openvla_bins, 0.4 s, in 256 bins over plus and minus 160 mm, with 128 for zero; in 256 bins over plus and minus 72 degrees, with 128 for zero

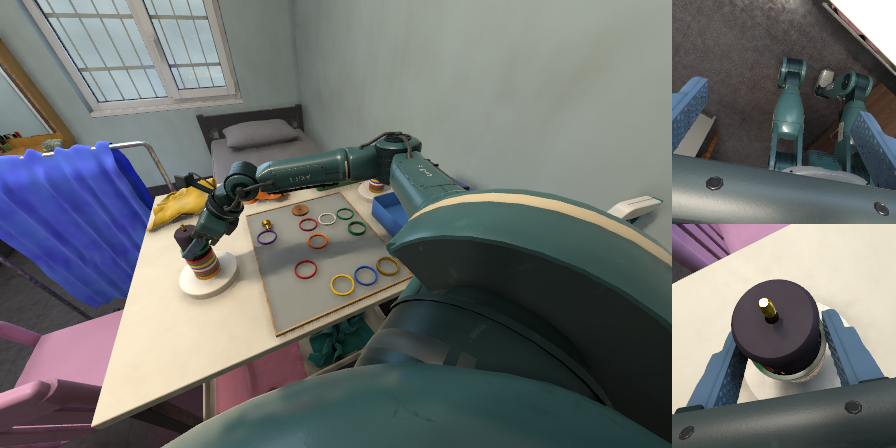R -325 45 512, -70 61 37, -17 -64 75, 57. L -391 142 59, 0 76 65, 65 -50 58, 110. Base. Head -50 41. Camera 490, 0 -76 -65

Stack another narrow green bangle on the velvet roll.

128 134 133 128 128 128 118 128 128 128 128 128 128 255 128 128 128 128 128
